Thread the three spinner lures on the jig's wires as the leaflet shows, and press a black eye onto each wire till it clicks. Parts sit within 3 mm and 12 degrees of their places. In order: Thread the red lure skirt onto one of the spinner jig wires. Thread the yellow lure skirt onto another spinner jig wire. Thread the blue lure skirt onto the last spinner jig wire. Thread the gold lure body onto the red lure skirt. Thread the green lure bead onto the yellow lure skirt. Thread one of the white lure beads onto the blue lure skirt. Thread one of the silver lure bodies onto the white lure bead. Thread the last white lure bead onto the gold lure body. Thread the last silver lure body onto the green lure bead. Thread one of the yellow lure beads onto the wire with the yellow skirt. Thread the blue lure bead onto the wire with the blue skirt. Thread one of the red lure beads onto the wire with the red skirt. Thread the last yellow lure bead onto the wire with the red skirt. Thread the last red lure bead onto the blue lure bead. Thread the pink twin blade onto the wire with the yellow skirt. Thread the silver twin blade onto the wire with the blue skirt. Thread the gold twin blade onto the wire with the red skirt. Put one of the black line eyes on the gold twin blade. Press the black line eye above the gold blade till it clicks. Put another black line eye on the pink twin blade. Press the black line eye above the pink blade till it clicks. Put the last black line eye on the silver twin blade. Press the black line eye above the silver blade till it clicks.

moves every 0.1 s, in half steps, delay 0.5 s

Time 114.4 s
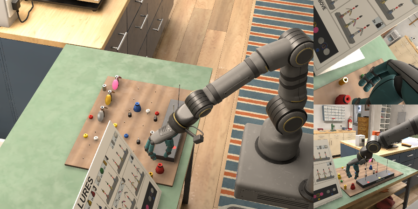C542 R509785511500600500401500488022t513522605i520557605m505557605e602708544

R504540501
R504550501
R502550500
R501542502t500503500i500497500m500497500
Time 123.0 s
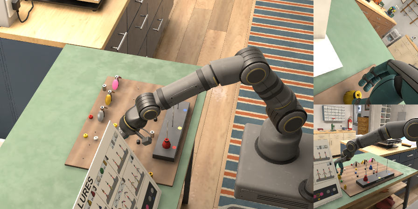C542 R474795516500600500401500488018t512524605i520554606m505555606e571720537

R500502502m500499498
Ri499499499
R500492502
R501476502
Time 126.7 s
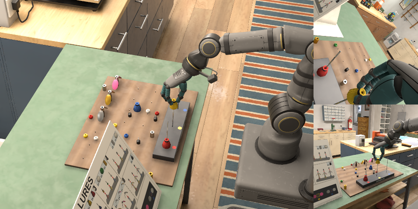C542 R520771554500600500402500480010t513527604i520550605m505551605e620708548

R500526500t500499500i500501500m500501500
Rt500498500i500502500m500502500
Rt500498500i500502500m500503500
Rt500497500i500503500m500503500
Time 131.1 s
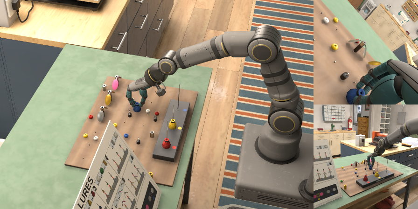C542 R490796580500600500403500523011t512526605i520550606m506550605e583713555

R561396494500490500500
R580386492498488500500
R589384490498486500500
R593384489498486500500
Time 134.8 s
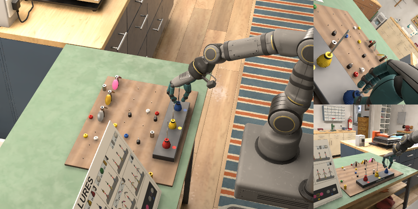C542 R526787576500600500400500506015t511525604i520553606m506554605e616708546

R498438500500498500500
R498402500500494500500
R494382484500492500500
R484382453500490500500
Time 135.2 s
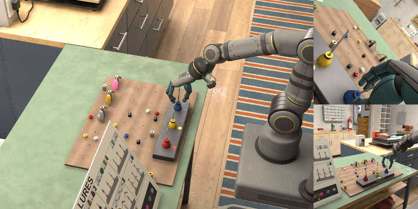C542 R526786576500600500400500506023t512522604i520557606m506557605e616708546

R472408417500488500500
R461444386500488500500
R455474368500488500500
R454490357500488500500
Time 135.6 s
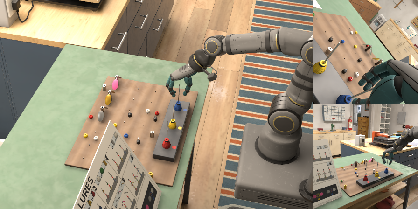C542 R525774575500600500400500503023t512521604i520557606m506557605e620709544

R452498355498488500500
R451500353498488500500
R452510355498490500500
R452522357500492500500
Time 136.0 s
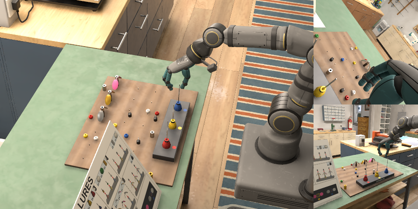C542 R520762560500600500400500497023t512521604i520557606m506557605e622709542

R456544366
R458570375
R463592390
R466606401
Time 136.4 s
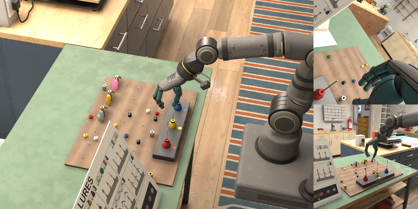C542 R513762537501600500400501491023t512521604i520557606m506557605e617708542

R473604415
R479588433498498501500
R486562456
R493534478
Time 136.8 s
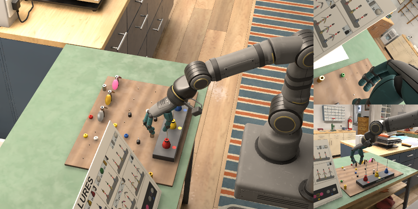C542 R507771516501600501401501489023t512521604i520557606m506557605e605708543

hold
hold
hold
hold
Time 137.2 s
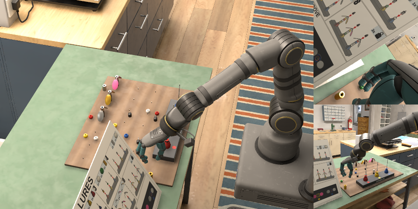C542 R503786504501600500401501489023t512521604i520557606m506557605e592710544

hold
R500510502
R500524502
R500540502
R501550502
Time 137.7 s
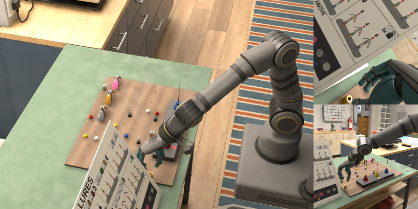C542 R503788503500600500401500488023t512521604i520557606m506557605e591710544

R501550502
R501542502t500503500i500496500m500497500
R500530502t500505500i500494500m500495500
R500518502i500494500
Rt500504500i500494500m500495500
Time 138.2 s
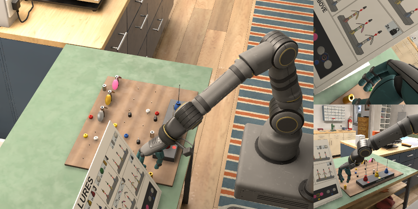C542 R502792503500600500401500489023t512521604i520557606m506557605e589711544

Rt500504500i500494500m500495500
Rt500504500i500493500m500495500
Rt500504500i500493499m500495500
Rt500501500i499497499m500499500
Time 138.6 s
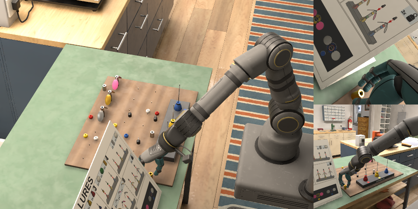C542 R503798503500600500401500489017t512524604i520553606m506554605e586711544

Rt501504499i499498499m500499499
R500492502t501505498
R500476502
R501448506
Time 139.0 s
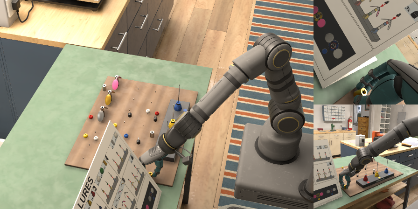C542 R503799503500600500401500488008t512528605i521547606m506549606e586712544

R506416516
R514396534
R525392557
R535398578
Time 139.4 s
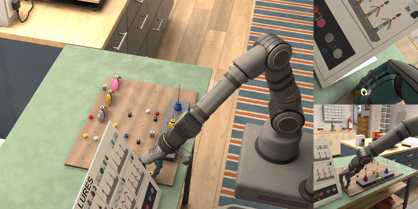C542 R503799503500600500401500489007t512528604i520546606m506548605e586711544

R542406592
R542410599
R544414599
R538422589
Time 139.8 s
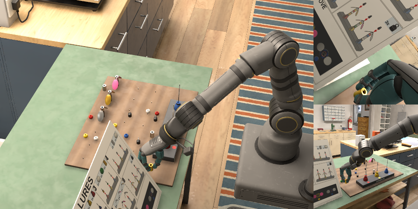C542 R504786506500600500401500489007t512528604i520547606m506549605e596709544

R532440571
R521460550
hold
hold
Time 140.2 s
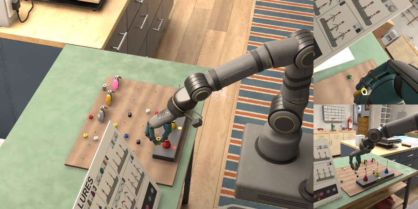C542 R510771520500600500401500489007t512529604i520547606m506549605e612708541

R501496506
hold
hold
R500508502
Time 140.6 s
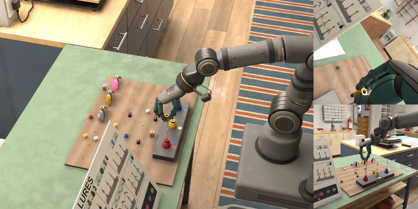C542 R515762531500600500401500489006t512529604i520547606m506549605e618708541

R498518501
R498526500
R498528500
R500528502
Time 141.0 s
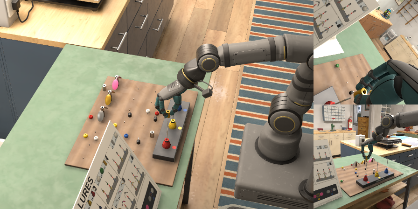C542 R515761532500600500401500489006t512529604i520547606m506549605e619709541

R500532502
R500548502
R500562502
R500578502
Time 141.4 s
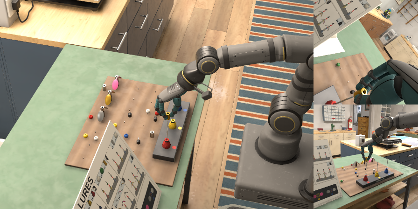C542 R515765532500600500401500489006t512529604i520547606m506549605e618708541

R500582502
R500572502
R500554500t500502499
R500536500t500501500i500499500m500499500
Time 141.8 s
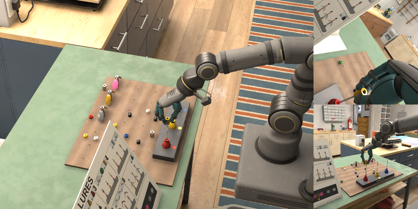C542 R515771532500600500401500489007t513528604i520547606m506549605e617708541

R500522502t500499500i500501500m500501500
R500512502t500499500i500502500m500502500
Rt500498500i500503500m500503500
Rt500497500i500503500m500503500
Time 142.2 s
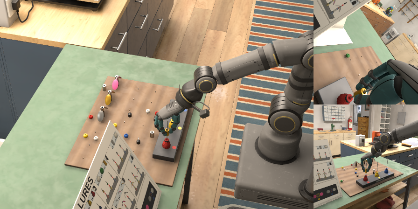C542 R515783532500600500401500489007t512528604i520547606m506549605e613708542

Rt500494500i500507500m500506500
Ri500509499m500506500
Rt500497500i500507499
hold
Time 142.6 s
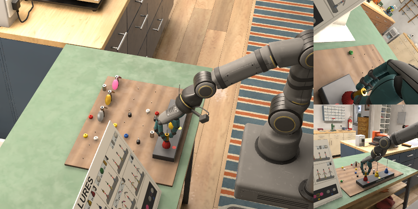C542 R515786532500600500401500489010t512527604i521548606m506550605e612708542

R500490502
R500472502
R500440502
R500404502
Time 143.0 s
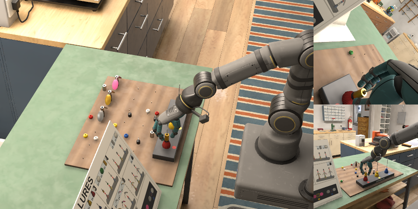C542 R515786532500600500401500489022t512522604i520556605m506557605e612708542

R487384493
R468384480
R443424464
R422482448
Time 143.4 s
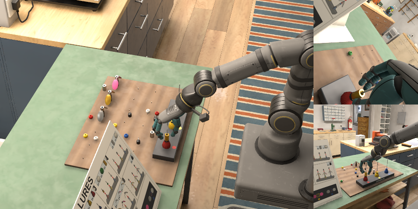C542 R515782532500600500401500489023t512521604i521557605m506557605e614708542

R410538439
R408578437
R410598437
R414608440
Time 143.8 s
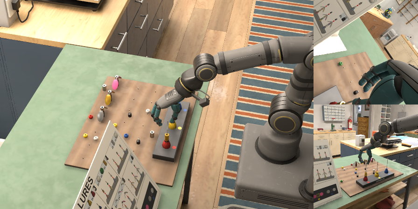C542 R511765529500600500401500489023t512521604i521557605m506557605e614708542

R425600445
R440582457
R460556470
R479532485
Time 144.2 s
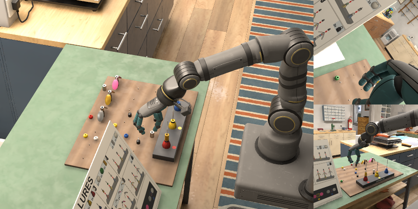C542 R497774520501600501401501489023t512521604i521557605m506557605e596709546

hold
hold
hold
hold
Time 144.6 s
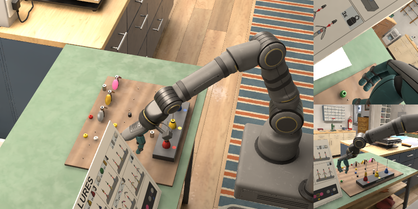C542 R487787512501600500401501489023t512521604i521557605m506557605e581714546

R500510502
R500522502
R500540502
R500550500
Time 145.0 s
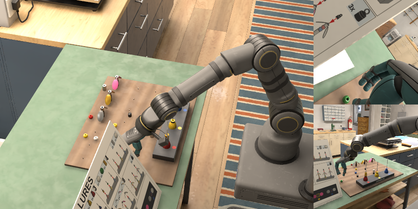C542 R486789511500600500401500489023t512521604i521557605m506557605e579715546

R500550500
R502542500t501503500i499498500m500497500
R501530502t501505500i499496500m500495500
R500518502m500495500
R500508502t500504500i500496500m500494500
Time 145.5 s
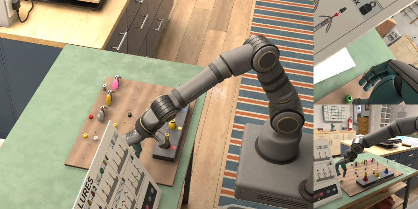C542 R486793511500600500401500489023t512521604i521557605m506557605e577715545

Rt500503500i500496500m500494500
Rt500503500i500496500m500494500
Rt500501500i500496500m500499499
Rt500499500i500496500
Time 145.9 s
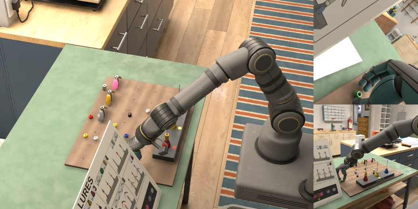C542 R486800511500600500401500488018t513524604i520555605m506554605e575716544

Ri500496500
R500490502500502500500t500503500i500500499m499498500
R501472504500504500500t500508498i500499499m499496499
R512446517500512502500t500506499i500501500m500497500
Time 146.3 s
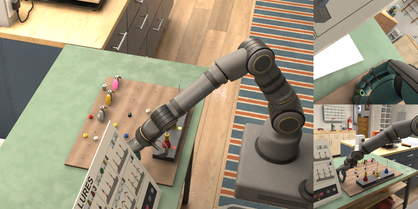C542 R486800511500600500401500489010t513527604i520551605m506549606e575717544

R533422541500524502500i500499500
R552406566500536500500m500497499
R567400582500542500500t500504499i499497499
R573400589500546498500t500506498i499496499m499495498
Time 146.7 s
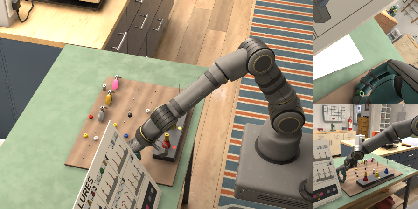C542 R486800511500600500401500489010t513526605i520549605m505549605e576716544

R576402594500546498500t500507498
R578404595500546498500
R579410599500546498500t500507498m500496498
R584426602500546498500
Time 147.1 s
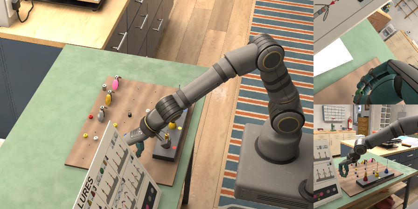C542 R491788518499600500400499502008t513528604i520549605m506548606e588711545

R589448610500546498500
R584474602500542498500
R570496587500534498500
R548506559500524498500
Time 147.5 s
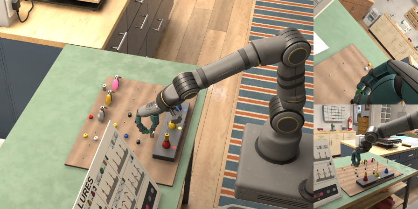C542 R502773532499600500404499526007t513528604i520548605m505547605e605708544

R525508535
hold
hold
hold
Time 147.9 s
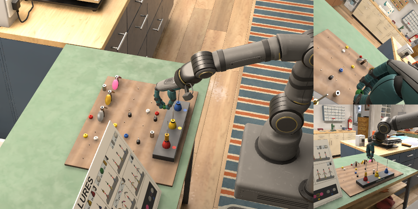C542 R516765548499600500412499548007t513528604i520548605m505547605e619708543

hold
R500510502
R500520502
R500528502
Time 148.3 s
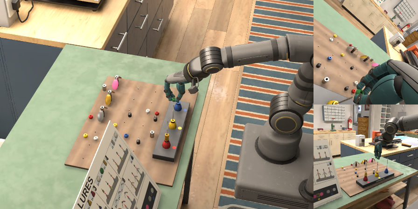C542 R520766554500600500417500555007t513528604i520548605m505547605e621709542

R500530502
R498536501
R498544501
R498562501
R500576502
